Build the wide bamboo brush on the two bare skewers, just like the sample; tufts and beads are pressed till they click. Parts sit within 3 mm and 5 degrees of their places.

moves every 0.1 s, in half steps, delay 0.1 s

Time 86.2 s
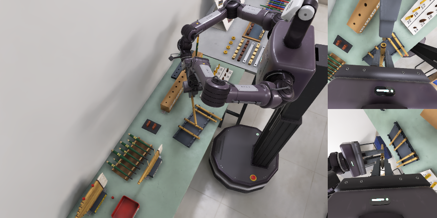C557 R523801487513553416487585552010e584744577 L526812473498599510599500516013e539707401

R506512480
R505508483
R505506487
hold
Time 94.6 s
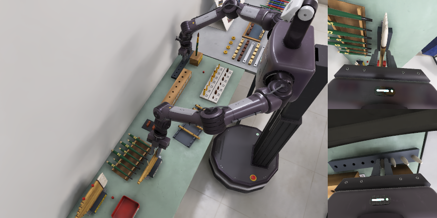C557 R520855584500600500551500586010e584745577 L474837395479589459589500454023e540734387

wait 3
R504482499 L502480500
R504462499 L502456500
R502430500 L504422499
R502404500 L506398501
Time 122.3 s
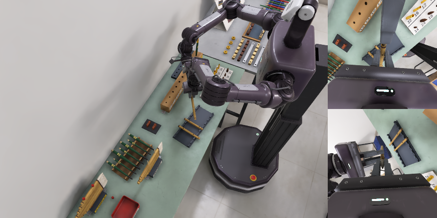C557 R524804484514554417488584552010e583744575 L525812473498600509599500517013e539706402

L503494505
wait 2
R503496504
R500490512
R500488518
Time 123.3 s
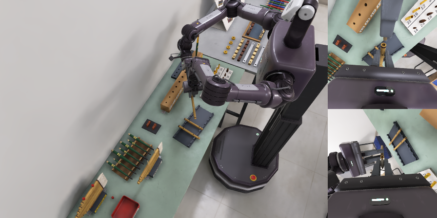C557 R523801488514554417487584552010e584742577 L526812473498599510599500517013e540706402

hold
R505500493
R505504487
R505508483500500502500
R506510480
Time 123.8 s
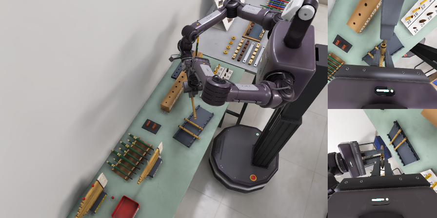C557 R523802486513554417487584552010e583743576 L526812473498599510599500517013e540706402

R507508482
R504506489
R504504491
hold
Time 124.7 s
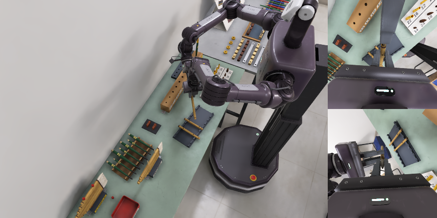C557 R524803485513554417487584552010e583744576 L526812473498599510599500517013e540706402

R505502497
R505504493
R504506489
R504504487
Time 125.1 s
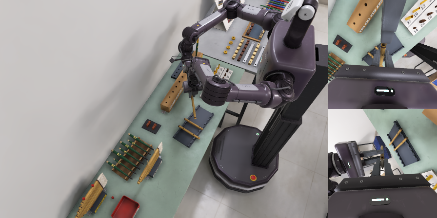C557 R524803485513554417487584552010e583744576 L526812473498599510599500517013e540706402

R504504491
R505502493
hold
hold
R503494504
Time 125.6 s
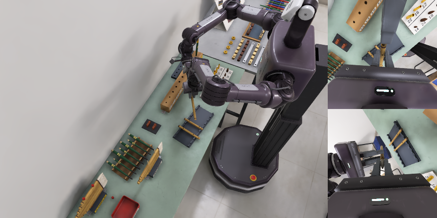C557 R524804484513554417487584553010e583745576 L526812473498600509599500517013e540706402

R502490510
R497492507
R496496503
R499500496
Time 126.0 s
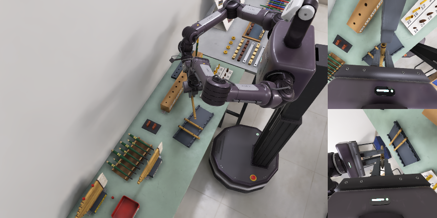C557 R524802485513554417487584552010e583744576 L526812474498599510599500517013e540706402

R502504491
R504506487
R504506487
R505502493
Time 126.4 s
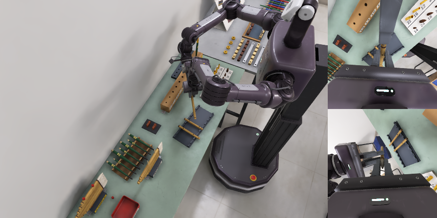C557 R523804484513554417487584552010e582745575 L526812473498599510599500517013e540706402

hold
hold
R507502493e493496495 L501494506502502502500
R511508485500498498500 L500488512504502501500
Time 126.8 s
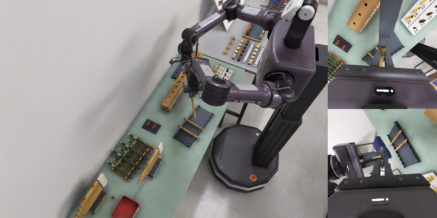C557 R524804483513554417487584552010e582745575 L526812474498599511599500517013e540706402

R513510483 L497486517507502503500
R514512479 L494482524
L495480525
hold
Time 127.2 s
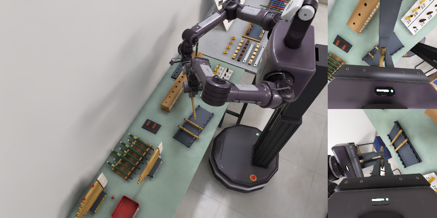C557 R524804482513554417487584552010e582745575 L526811474498599510599500516013e540706402

hold
R514512479
L498484519
R509506486 L500490510504500501500
R505502495500500500512 L502498502502500500500
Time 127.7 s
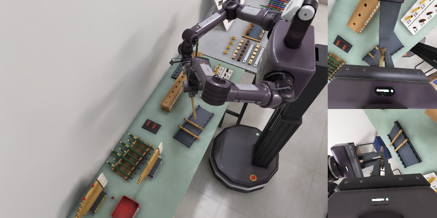C557 R524804482514554417487584552010e582745575 L526811474498599510599500516013e540706402

R503502495 L502500500
hold
hold
R501496504 L502500498
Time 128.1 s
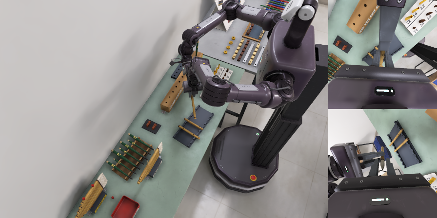C557 R524805482514554417487584552022e582745575 L526811474499599511599500516013e540706402

R499488516 L503502493498500500500
R497478535 L501502485
R494470564504500501500 L489502467492504500500
R494466591510502500500 L475502444485510499500
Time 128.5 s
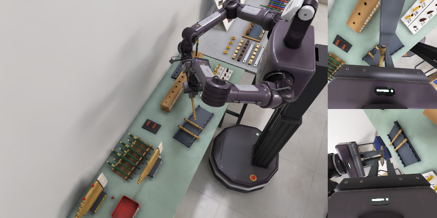C557 R523802486513554417487584552022e583743576 L526812472499599510599500516013e540706401

R496480613520502500500 L453498418477518498500e498510490
R502498624529502500500 L437494398471524498500e495516497
R505510629535504499500 L429492388465526499500
R509518635539506500500e515450511 L426492384464526501500
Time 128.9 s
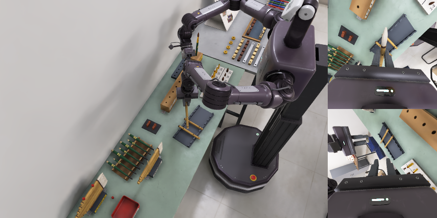C557 R523799513511567427488574566022e589730583 L513812452500600491600500501013e540707399

R509520639541506502500e514450509 L424490387466526503500
R509520639541506502500e508456500 L422488387470528504500
R509520637541508502500 L420492385475528505500
R507518637541508502500 L418494388481528506500e497516484
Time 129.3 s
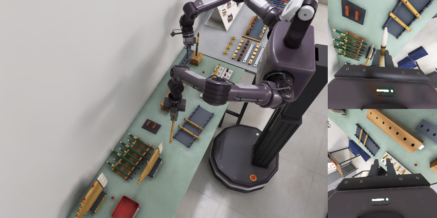C557 R524803544508586449492551586022e594721586 L496810428494595468598499480013e540705401

R507518637541508502500 L419500390485528505500e497534466
R507516637540508504500 L421506391487526507500e498540462
R507518639540508504500 L432516405491524506500e498548462
R509520635540508504500 L447522427496520503500e499552465
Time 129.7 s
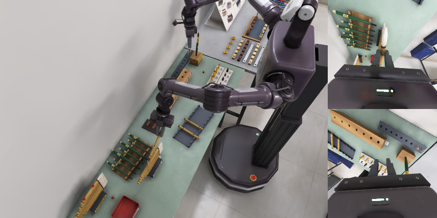C557 R526807570504596473497527596022e596718587 L479810407485591461593499463013e540710394

R506534613534508506500 L468522453498512502500e498542480
R505552587525506505500 L485518478498506502500e497528495
R504576552517502503500 L496510493e495520503
R503596524e476562493 Le495510507
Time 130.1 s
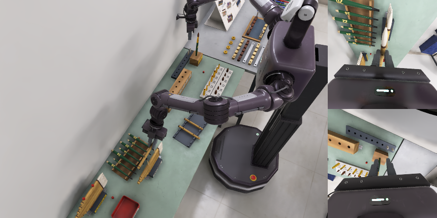C557 R527817597500600498502502600022e597721588 L471816396480590461589500454013e540719388

R503604505e473566489
R504596499
R502566498
R502538498
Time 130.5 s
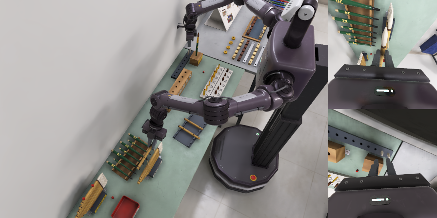C557 R527838598500600500502500600022e593733586 L471816396480590461589500454013e541719388

R502518498
R504508497
hold
hold
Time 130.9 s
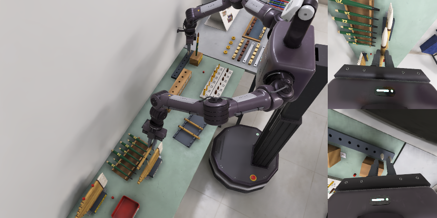C557 R527842598500600500502500600022e592735585 L471816396480590461589500454013e541718388

hold
hold
hold
R504496497
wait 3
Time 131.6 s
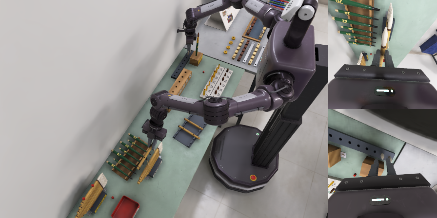C557 R527842598500600500502500600022e592734586 L471816396480590461589500454013e540719388

L510498498
L515500495e502510491
L516502491e504514487
L518506490e502516489
L513508493
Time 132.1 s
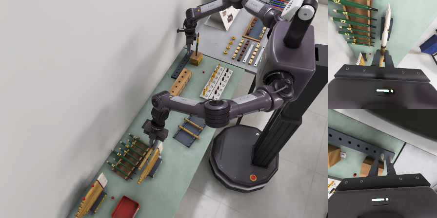C557 R527842598500600500502500600022e592735586 L473816395480590461589500454013e542720385

L507510496
L504510499
L502512500
L502508500
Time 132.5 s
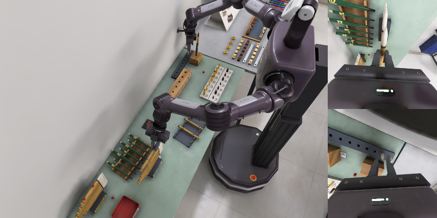C557 R527842598500600500502500600022e592735586 L475819394480590461589500454013e542721384

L502504500
L504502499
hold
hold
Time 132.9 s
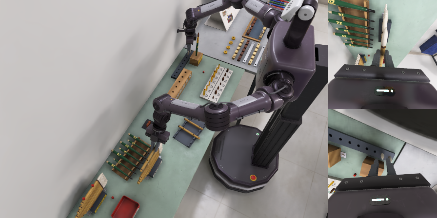C557 R527842598500600500502500600022e592735586 L474820394480590461589500454013e542722384

hold
R502510500502502500500 L502510500
R502524502 L502524500
R502542500 L502538500e492534510
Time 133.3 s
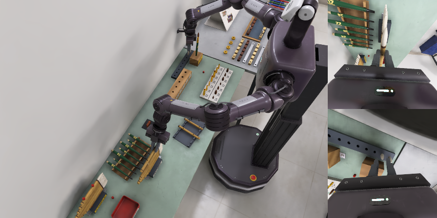C557 R527845598500600500503500600022e591736585 L475823394480590461589500454013e541724385

R502554500 L502542500e492538510
R504546499 L504530499
R504528499 L502514502
R504512497 L504504499
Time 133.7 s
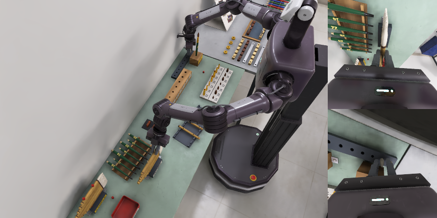C557 R527855598500600500503500600022e589743582 L474830395480590461589500454013e541729385

hold
hold
R502498500500500500478 L502498500500500500510
hold
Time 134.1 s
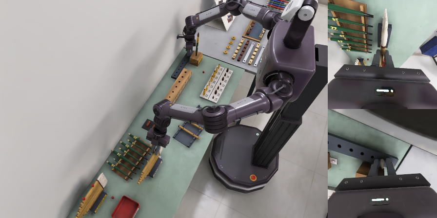C557 R527855598500600500503500600022e589743582 L475830394480590461589500454013e541729385

hold
hold
hold
hold
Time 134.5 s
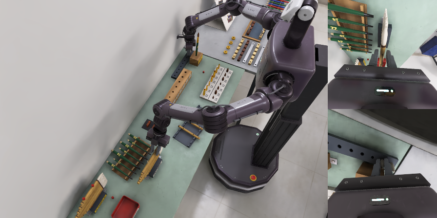C557 R527855598500600500503500600010e589743581 L474830394480590461589500454023e541729385

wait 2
R504482499 L502482500
R504460499 L502460500
R504428499 L504428501
R504404499e511442514 L507408503500496500500
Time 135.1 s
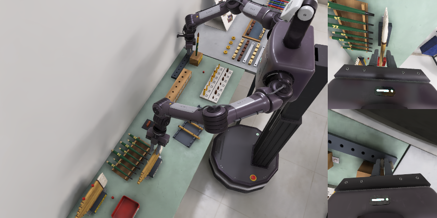C557 R527849598500600500503500600010e591738585 L474824395480590461589500454023e542725383

R504390497 L515410513500486500500
R502390489498500498500 L526428527500476500500
R496404470496498499500 L540458547500462500500e480470553
R491420447493498497500 L551482563500450500500e473458581
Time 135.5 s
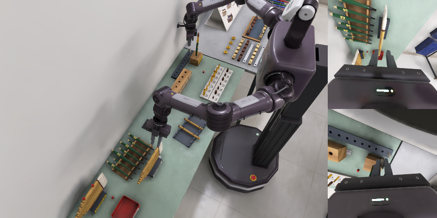C557 R527829597500600500503500600010e595727588 L477808398483590460593500463023e543719383

R486440417489496496500 L559494570498442500500e476456595
R481456396485496497500 L561500569500440498500e480472592
R481464385485496499500 L561512569500440498500e484492583
R480462380483494497500 L561526571500440500500e484508575
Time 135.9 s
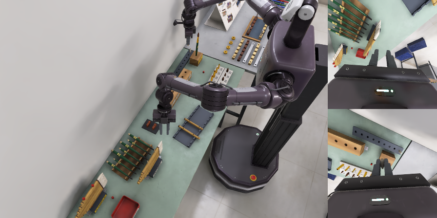C557 R523814578502600491500509600010e593721585 L491806415504590456600500509023e538710404

R482462379475490497500 L564548573500440500500e485524566
R482464377469488496500 L562564573502438500500e485536560
R482464377463488497500e465498466 L560574576502440500500e487548549
R480462378457486498500e467498468 L558576574500442500500e489562535
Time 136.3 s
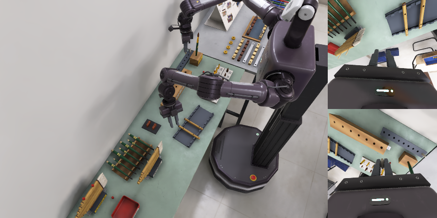C557 R519807554505597475494525597010e588720581 L503816429521590461588500548023e536714414

R483460385457486498500e469508469 L552578565500448500500e487570527
R485464395459488500500e473516475 L543582551500458502500
R490472420470492502500 L527582531500474502500
R494482450482496500500 L513576516502488500500
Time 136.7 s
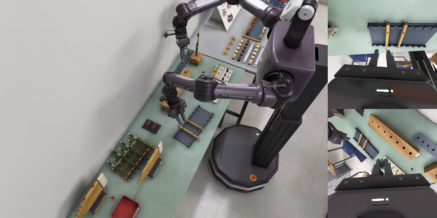C557 R513798527510583445484556581010e582722575 L514836444535590472561501579023e534731421

R499490476490498500500 L507556505
L504536499
L502516498500500502500
L504504499
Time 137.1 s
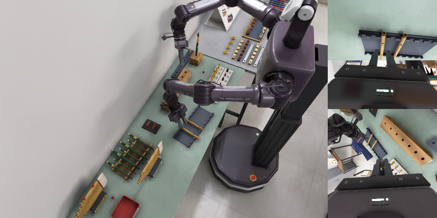C557 R512796523510579440483561577010e581723574 L515847445536590474559500581023e534738423

hold
hold
hold
hold
L502506498
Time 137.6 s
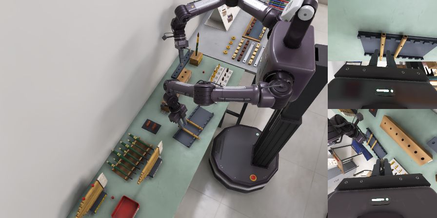C557 R512797523510579440483561578010e581723574 L515848445535590474559500581023e534738423

L502518498
L504532497
L504540497
L504534497
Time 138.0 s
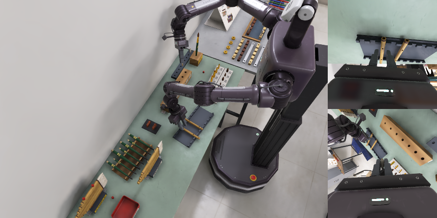C557 R512797523510579440483561578010e581723574 L515854445536590474559500581023e535743426

L502522500
L502510500
hold
hold
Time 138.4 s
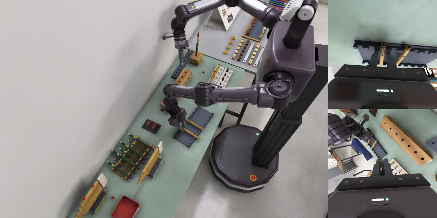C557 R512796523510579440483561578010e581723574 L515858445535590474559500581023e536746427

L504498497500500500478
hold
hold
hold
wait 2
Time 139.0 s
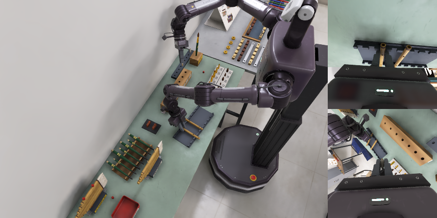C557 R512797523510579440483561578010e581723574 L515858445535590474559500581013e536746427

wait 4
L505498497
hold
L504498497
hold
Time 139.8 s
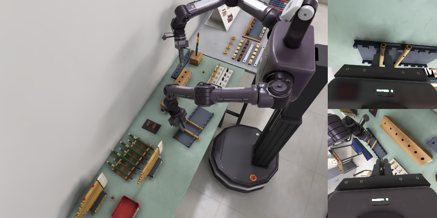C557 R512797523510579440483561578010e581723574 L515858445535590474559500581013e536746427

hold
L504482497
R502498498 L504460499e495472495
R502498498 L503434504503504504500e492446479
R503500495 L506418511505512507500e490434469
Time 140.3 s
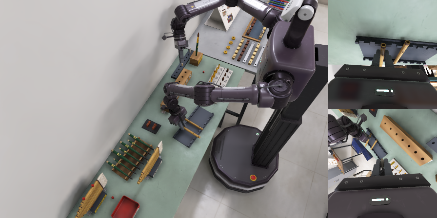C557 R512797523510579440483561578010e581723574 L515850446534590474560500580013e534738423

R511498482494500499500 L513416526511524512500e495426464
R517496464487500498500 L518422539516534517500
R528498437477500496500 L520428551522540520500
R537498411466500494500 L522432557526544519500
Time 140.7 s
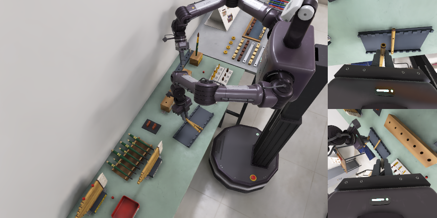C557 R515796515512573432484568571010e582727576 L518832454517597480577500564013e534722413

R539500400464500493500 L522434559528548519500
R536504403468500494500 L522434559530546516500
R526512417477500496500 L524438556529544513500
R518518435487502498500 L523442553526540509500e513468475
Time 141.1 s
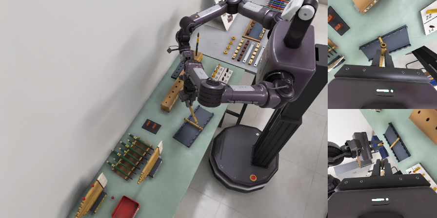C557 R522798494514555418487583554010e584740578 L523818467500600499595500532013e537713404

R512516459 L516458538520528506500
R508512478 L511474522513518502500
R504506489 L506486511506510501500
R503502495 L503494505
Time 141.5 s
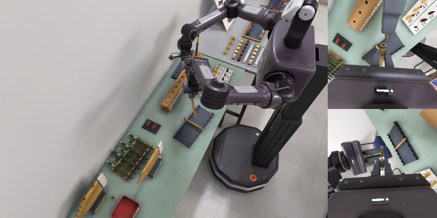C557 R523801488514553417487585552010e584744577 L525812473498600510598500517013e539709401

L502498502502500500500
R504500499
hold
hold
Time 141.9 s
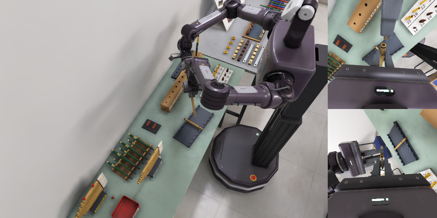C557 R523801488514553417487584552010e584744577 L526811473498599511599500517013e539709400

hold
hold
hold
L502500502
R502498500
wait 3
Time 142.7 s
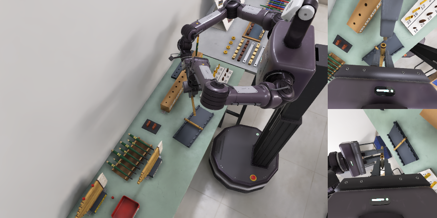C557 R523801488514553417487584552010e584744577 L526811473498599511599500517013e539709400

R503502495
R502506489500498500500
R503508483
R504510479
R506510480
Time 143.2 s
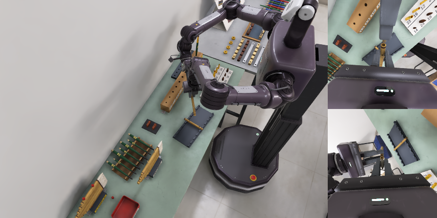C557 R523802486515553417487584552010e583745575 L526811473498599511599500517013e539709400

R505506487
hold
hold
hold
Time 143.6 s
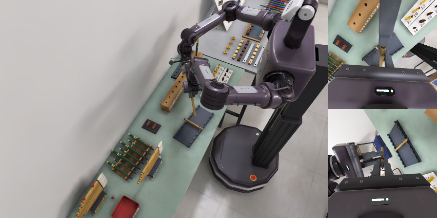C557 R524804483515553417487584552010e582746574 L526811473498599511599500517013e539709400

R507504493 L501494504502500502500
R509508484500498498500 L500490510
R511510484500498498500 L499486515505502503500
R513512481 L496482523509502502500
R515512481 L497480525
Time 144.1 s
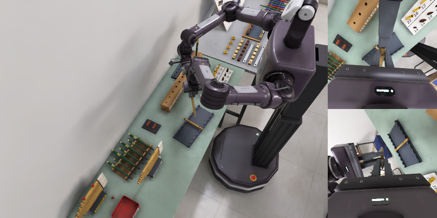C557 R524804482515553416487585551010e582747574 L526811473498599510599500517013e539709400

L497480525509502504500
hold
L496480521
R513510481 L496482519
